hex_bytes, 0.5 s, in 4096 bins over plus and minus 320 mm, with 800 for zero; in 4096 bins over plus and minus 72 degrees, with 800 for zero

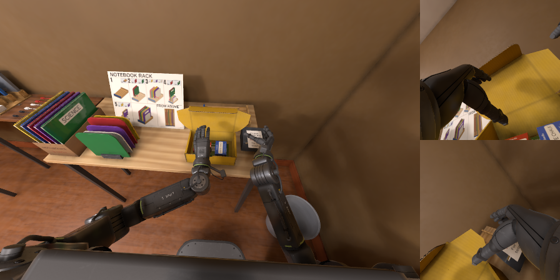R 193 422 404, -40 8 91, 92 4 40, 81, tips 13 -11 103, 18 89 104, 3 90 105, -11 90 102, -24 88 86. L -7 454 394, 14 44 89, 11 88 -46, 81, tips 13 11 103, 17 -81 106, 4 -90 105, -10 -90 102, -23 -87 86. Base. Head 3 50. Camera 607, 0 76 65, 100 0 0

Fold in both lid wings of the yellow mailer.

80080080080080080000080080080080080080080080080080080080080080080063D70B7DA7C299D4670008008008008007EA7F7800800800800800800800800800800800800800800
